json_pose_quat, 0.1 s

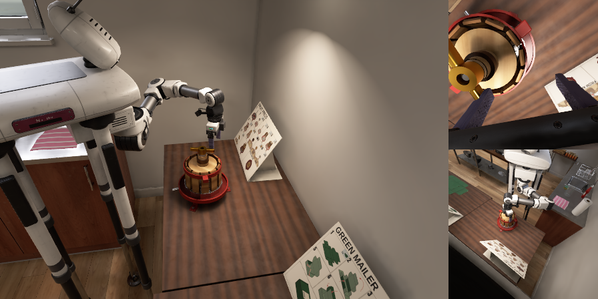R 587 -99 1043, 2 1 -100, 80 60 2, 101. Base. Camera -41 -949 1730, 52 64 -57, 79 -62 2
{"arm": {"position": [0.587, -0.099, 1.043], "rotation": [0.006, 0.447, 0.895, 0.006], "gripper": 0.101}, "base": [0.000, 0.000, 0.000]}

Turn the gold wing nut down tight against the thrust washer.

{"arm": {"position": [0.590, -0.100, 1.043], "rotation": [0.006, 0.442, 0.897, 0.000], "gripper": 0.103}, "base": [0.000, 0.000, -0.001]}
